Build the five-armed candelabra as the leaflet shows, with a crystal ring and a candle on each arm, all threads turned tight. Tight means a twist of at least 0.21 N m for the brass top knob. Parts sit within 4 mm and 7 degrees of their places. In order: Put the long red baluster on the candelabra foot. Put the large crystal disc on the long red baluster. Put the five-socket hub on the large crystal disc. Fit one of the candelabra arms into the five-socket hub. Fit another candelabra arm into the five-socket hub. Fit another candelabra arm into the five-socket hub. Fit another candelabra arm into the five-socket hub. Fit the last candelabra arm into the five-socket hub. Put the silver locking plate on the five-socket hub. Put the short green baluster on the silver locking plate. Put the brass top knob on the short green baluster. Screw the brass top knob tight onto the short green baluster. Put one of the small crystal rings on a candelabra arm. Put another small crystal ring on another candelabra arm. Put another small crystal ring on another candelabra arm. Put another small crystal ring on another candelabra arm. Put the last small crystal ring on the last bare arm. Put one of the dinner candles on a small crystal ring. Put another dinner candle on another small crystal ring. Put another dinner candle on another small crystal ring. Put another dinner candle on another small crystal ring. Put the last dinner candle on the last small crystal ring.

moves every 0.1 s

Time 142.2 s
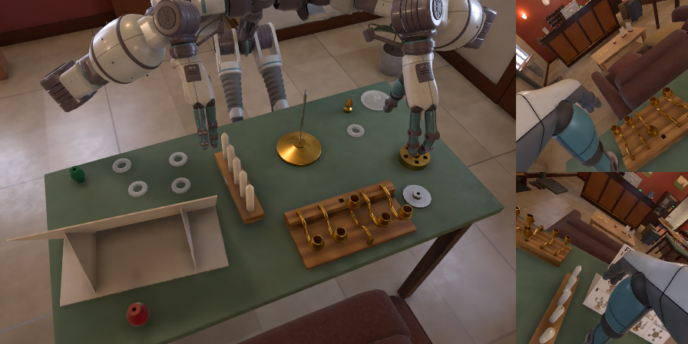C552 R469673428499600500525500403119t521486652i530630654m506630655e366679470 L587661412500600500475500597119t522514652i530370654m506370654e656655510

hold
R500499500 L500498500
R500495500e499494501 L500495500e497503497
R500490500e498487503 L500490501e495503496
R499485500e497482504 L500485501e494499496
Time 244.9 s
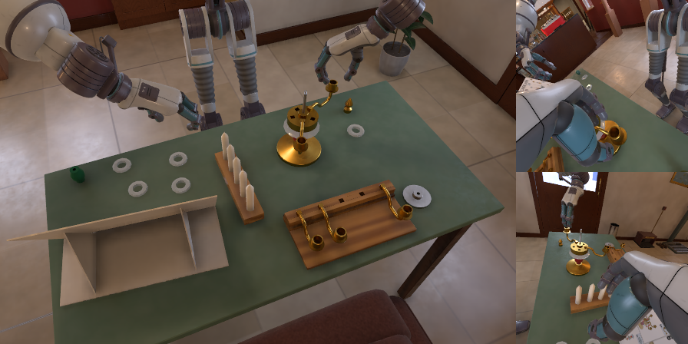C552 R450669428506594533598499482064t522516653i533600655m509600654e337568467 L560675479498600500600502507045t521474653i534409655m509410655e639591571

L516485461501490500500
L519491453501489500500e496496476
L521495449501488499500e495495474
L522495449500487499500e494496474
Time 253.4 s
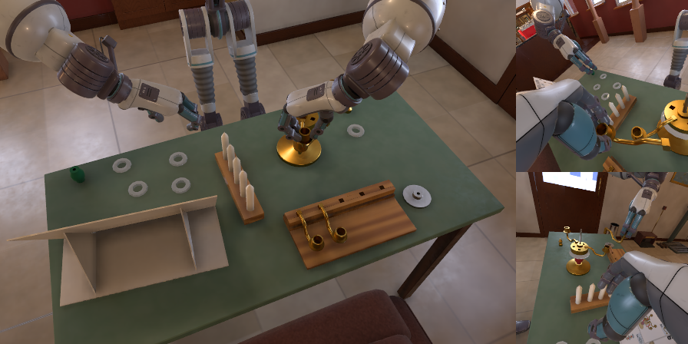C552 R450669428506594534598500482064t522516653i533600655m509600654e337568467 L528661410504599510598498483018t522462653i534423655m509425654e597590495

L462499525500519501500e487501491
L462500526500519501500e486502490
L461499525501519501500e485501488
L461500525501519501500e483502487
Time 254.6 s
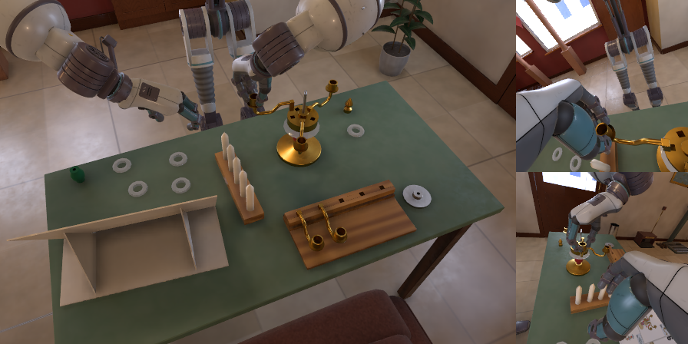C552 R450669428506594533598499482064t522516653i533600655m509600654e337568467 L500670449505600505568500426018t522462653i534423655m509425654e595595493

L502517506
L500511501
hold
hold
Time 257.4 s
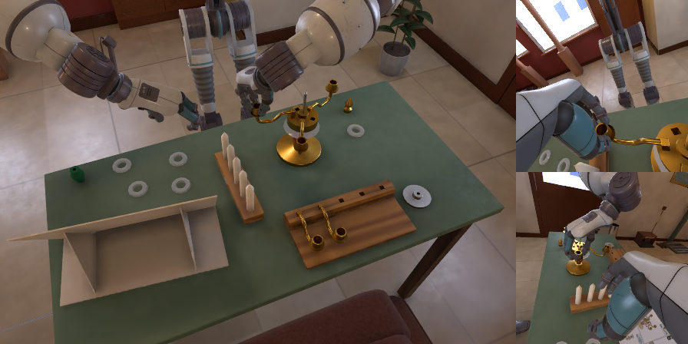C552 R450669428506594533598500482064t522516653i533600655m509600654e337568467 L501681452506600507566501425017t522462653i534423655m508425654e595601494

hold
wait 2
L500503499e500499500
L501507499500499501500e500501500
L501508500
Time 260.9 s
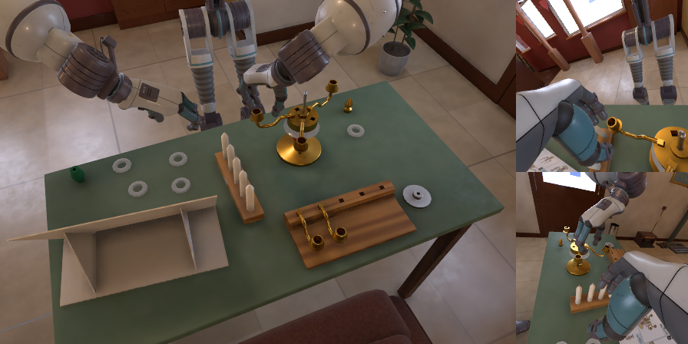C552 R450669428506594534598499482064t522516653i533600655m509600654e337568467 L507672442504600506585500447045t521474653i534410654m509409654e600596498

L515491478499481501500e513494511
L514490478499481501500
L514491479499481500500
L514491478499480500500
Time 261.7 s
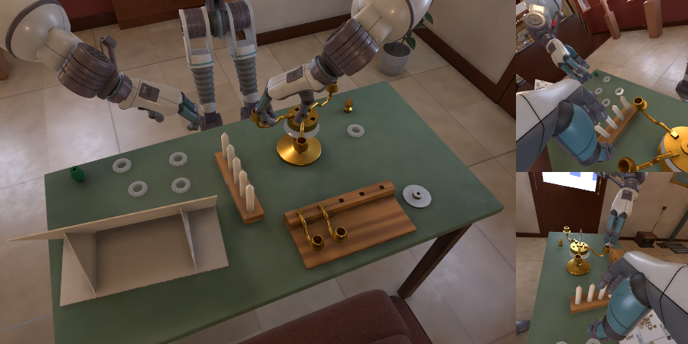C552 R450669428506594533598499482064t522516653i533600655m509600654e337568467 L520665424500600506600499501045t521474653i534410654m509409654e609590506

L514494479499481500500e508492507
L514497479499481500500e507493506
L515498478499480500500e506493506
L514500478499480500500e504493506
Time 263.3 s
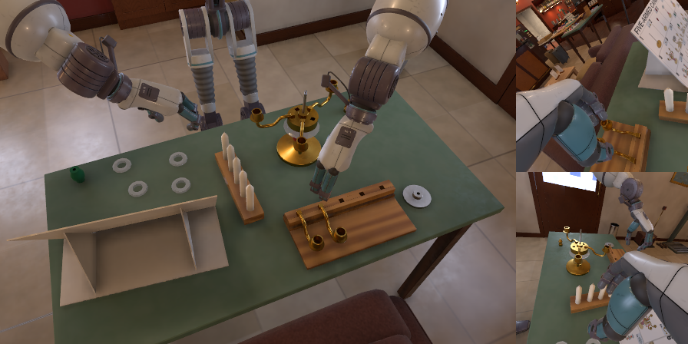C552 R450669428506594533598500482064t522516653i533600655m509600654e337568467 L544683388498600503541498591045t521474653i534410654m509409654e606582502

L513522478499481498500e482496483
L513523478499481498500e481499483
L513522478499481498500e481505484
L514523479500481499500e482511485
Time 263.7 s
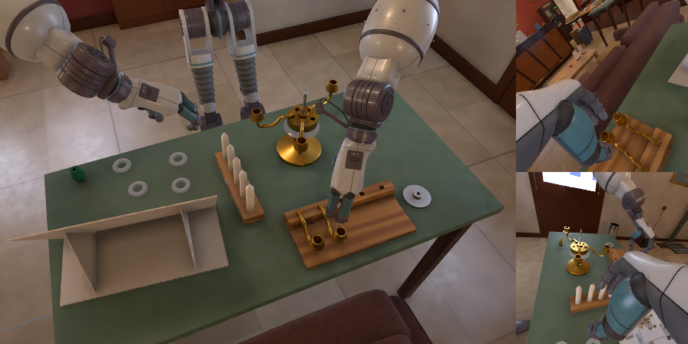C552 R450669428506594533598500482064t522516653i533600655m509600654e337568467 L550692379498600503514498599045t521474653i534410654m509409654e598583496

L513521480499482499500
L511520483499484498500
L508515487499488498500
L506510490500491498500
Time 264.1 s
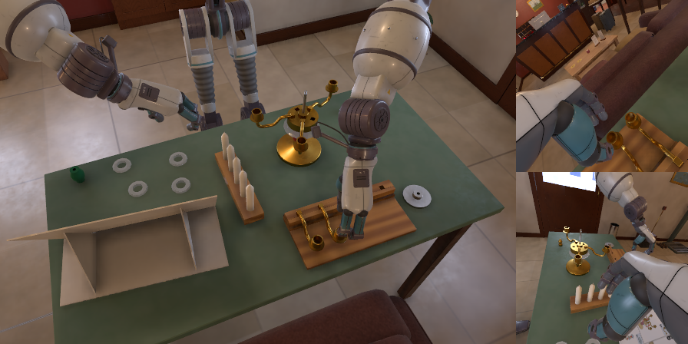C552 R450669428506594533598500482064t522516653i533600655m509600654e337568467 L554699372499600502493498600045t521474653i534410654m509409654e593588491

L503507494500494499500
L501504498
hold
hold
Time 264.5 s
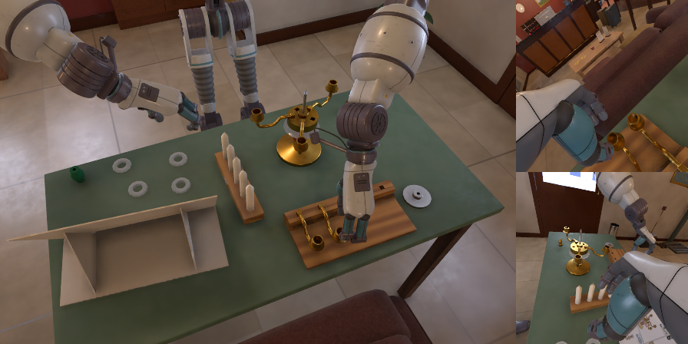C552 R450669428506594533598499482064t522516653i533600655m509600654e337568467 L555700371499600502489498599045t521474653i534410654m509409654e591590490

hold
L500509500
L500517500e494509497
L499524500e493513496
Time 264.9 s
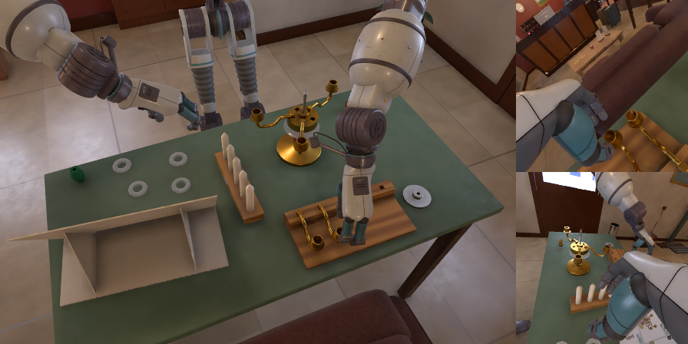C552 R450669428506594534598500482064t522516653i533600655m509600654e337568467 L555705371499600502490498599045t521474653i534410654m509409654e590592489

L499523500500501500500e493514496
L499522501
L500515500
L500508500500500499500
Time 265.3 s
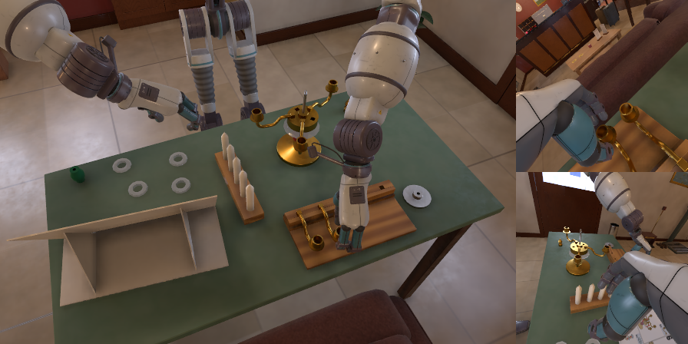C552 R450669428506594533598499482064t522516653i533600655m509600654e337568467 L555713371499600503490497600045t521474653i534410654m509409654e587597488

hold
hold
L500500500
Lt500498500i500501500m500501500
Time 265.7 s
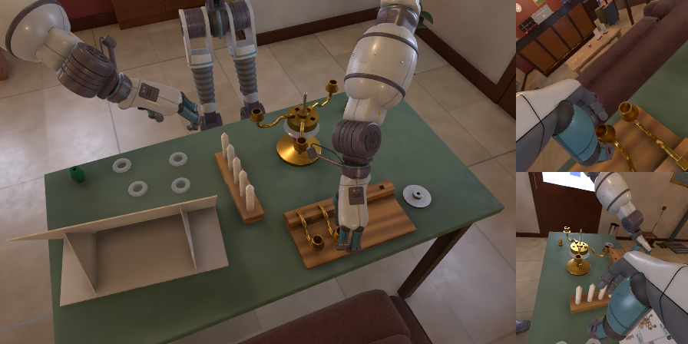C552 R450669428506594534598499482064t522516653i533600655m509600654e337568467 L555713371500600503490497600044t521474653i534410654m509409654e587598488

Lt500495500i500504500m500504500
hold
Lt500496500i500504500m500504500
Lt500497500i500504500m500504500
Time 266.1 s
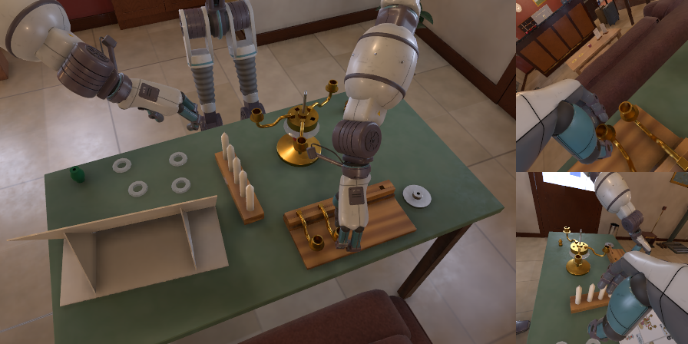C552 R450669428506594533598499482064t522516653i533600655m509600654e337568467 L555713371500600503490497600035t521469653i534414654m509414654e587598488

Lt500497500i500504500m500504500
Lt500497500i500504500m500504500
Lt500497500i500504500m500504500
Lt500496500i500504500m500504500
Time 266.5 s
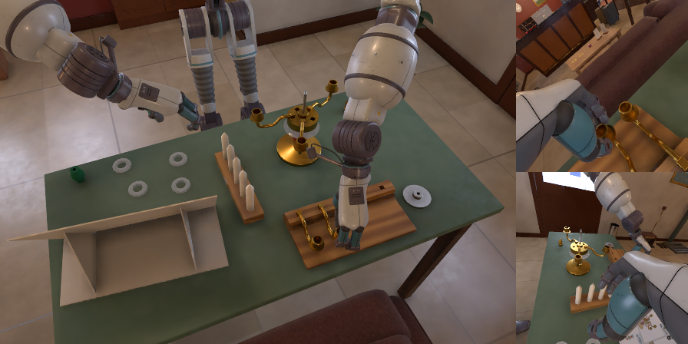C552 R450669428506594533598500482064t522516653i533600655m509600654e337568467 L555713371500600503490497600026t522466653i534420654m509419654e587598488

Li500504500m500504500
Lt500501500i500504500m500504500
Li500504500m500504500
Li500499500m500504500
Li500499500m500504500
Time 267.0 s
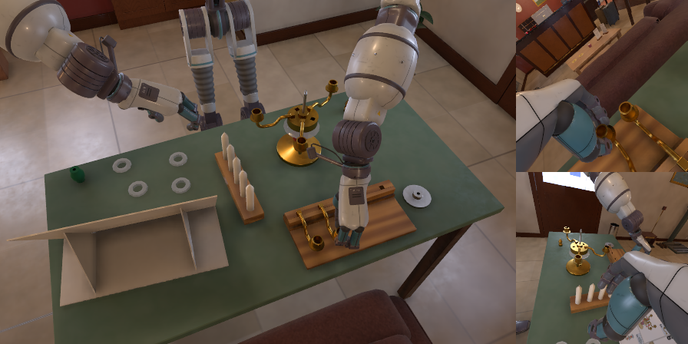C552 R450669428506594533598499482064t522516653i533600655m509600654e337568467 L555713371500600503490497600023t521467653i534423655m509425654e587598488

Lt500495499i500502499m500501499
Lt501488498i499507499m499504498
hold
L501500499502500501500t501488497i499506498m500505498
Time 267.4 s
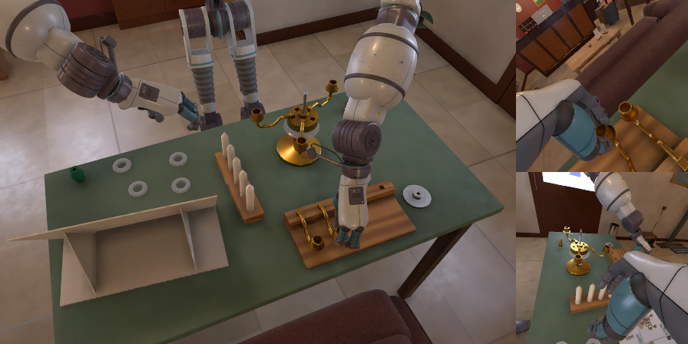C552 R450669428506594533598499482064t522516653i533600655m509600654e337568467 L555713371500600503491497600019t522464653i534424655m509425654e587598488

L501500499505500502500t501486496i499507497m500506497
L501497498506500502500t501485496i499508498
L500493498505500502500
L500488499504500502500t501484496i499508498m499506498
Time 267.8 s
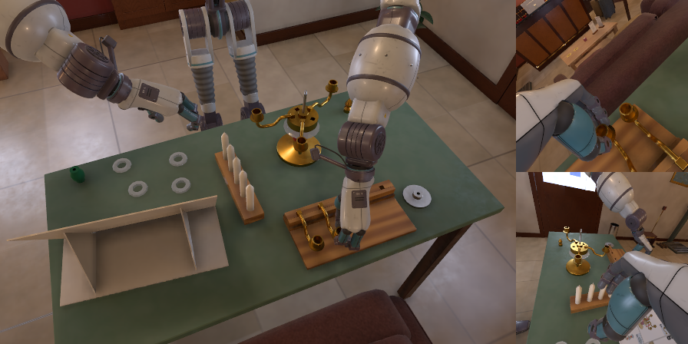C552 R450669428506594534598500482064t522516653i533600655m509600654e337568467 L554712371497599510491489599018t522464653i534425655m509426653e585598487

L501485500t501481495i498509497m499507498e501490499
L501484500500500500500t501479493i498510496m500508497
L500484501t501482494i498509496m500507497
L499489501t502480494i498510497m500508497
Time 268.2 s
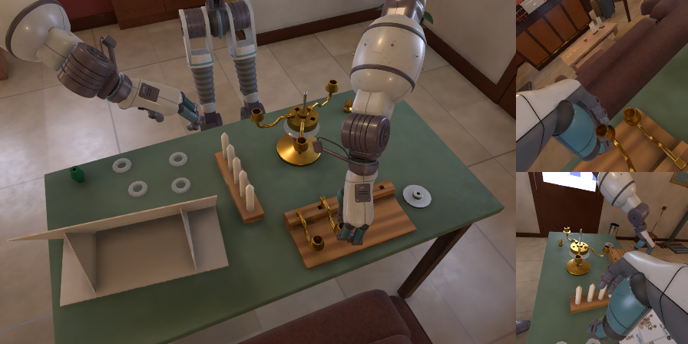C552 R450669428506594533598499482064t522516653i533600655m509600654e337568467 L555705371497599510491489599018t521464653i534425654m509426653e587594487

Lt502479493
hold
Li498511496
hold
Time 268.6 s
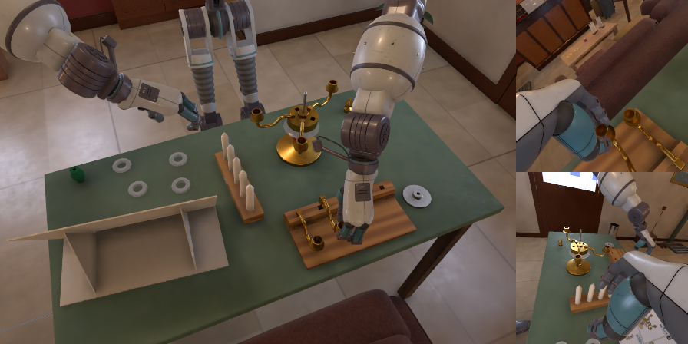C552 R450669428506594533598500482064t522516653i533600655m509600654e337568467 L555705371497599511491489599017t521463653i533425655m509426654e587593487

hold
L502491503500499500500
L505482507500498500500
L513476516499494500500
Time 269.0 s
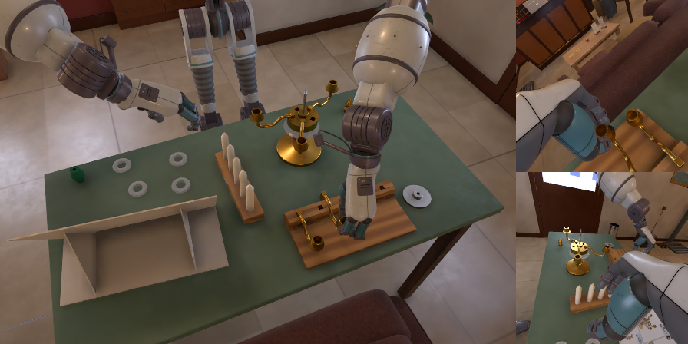C552 R450669428507594533598499482064t522516653i533600655m509600654e337568467 L556700372497599510489490599017t521463653i533425654m509426654e589590488

L521479527499491500500e531479522
L527479535499489500500e539484530
L529476538499488500500e540483534
L529475540499487500500e537480535
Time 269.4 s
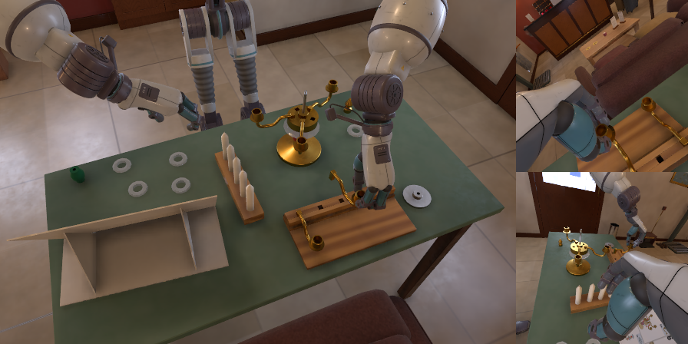C552 R450669428507594534598499482064t522516653i533600655m509600654e337568467 L567691387496600506472493596017t521463653i533425654m509426654e604582500

L527474541499487501500e533479536
L522476544500486501500e530481536
L516476547500485500500e528483536
L509480551500485499500e524486533
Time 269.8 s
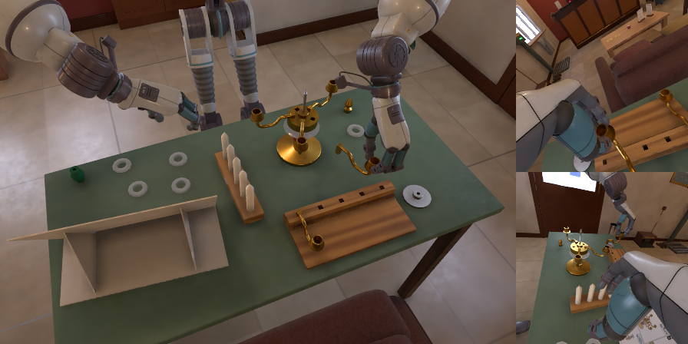C552 R450669428507594534598499482064t522516653i533600655m509600654e337568467 L575681406495600502453495588017t521463653i533425654m509426654e617574516

L502481552500485499500e521488531
L494481551500485500500e516489527
L488485552500486500500e512492521
L484485550500486499500e509492517
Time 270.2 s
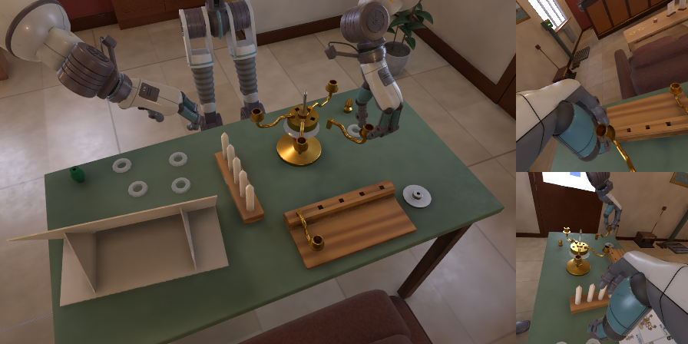C552 R450669428507594533598499482064t522516653i533600655m509600654e337568467 L572673427495600498435498576017t521463653i533425654m509426654e625570529

L483488549501487499500e506495512
L485493542501488499500e503497507
L488502534501491499500e501502502
L493510520501494500500e499505498
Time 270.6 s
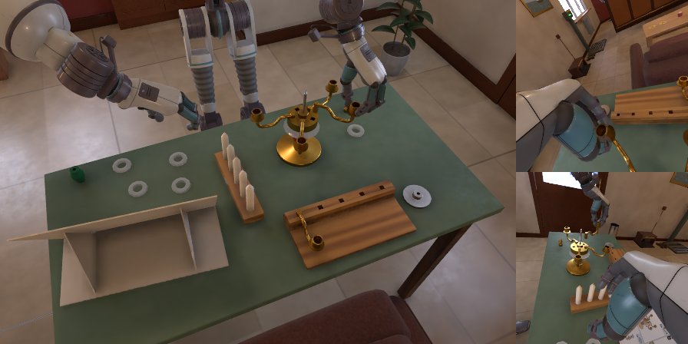C552 R450669428507594534598499482064t522516653i533600655m509600654e337568467 L566671443496600496424500565017t521463653i533425654m509426654e627570533

L497514509
L499511502
hold
L500500500501500500500
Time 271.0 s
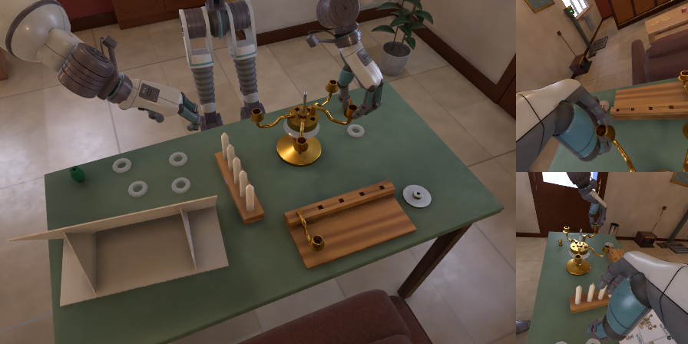C552 R450669428506594534598500482064t522516653i533600655m509600654e337568467 L566675444496600497424499564017t521463653i533425654m509426654e627572532

hold
L500500500
L500504500
L500508500501500499500
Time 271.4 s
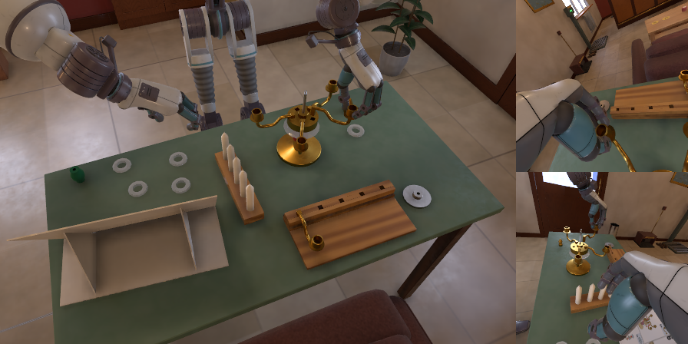C552 R450669428506594533598499482064t522516653i533600655m509600654e337568467 L566676444496600498423499564017t521463653i533425654m509426654e626572532

L500510500
L500509499501501499500
L501506501
L501503502
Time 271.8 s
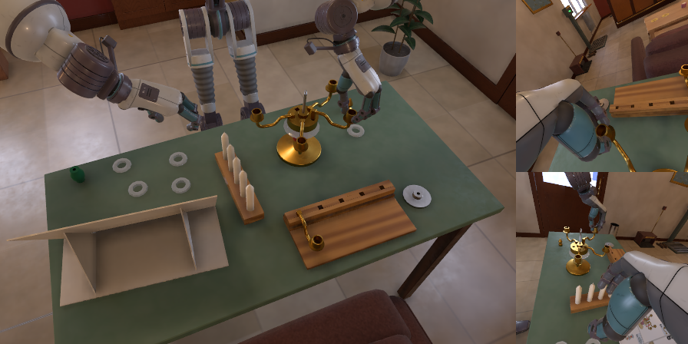C552 R450669428506594534598500482064t522516653i533600655m509600654e337568467 L566679444498600499424499565017t521463653i533425654m509426654e626574530

L500501500
L499501498
L500501499
L501501501
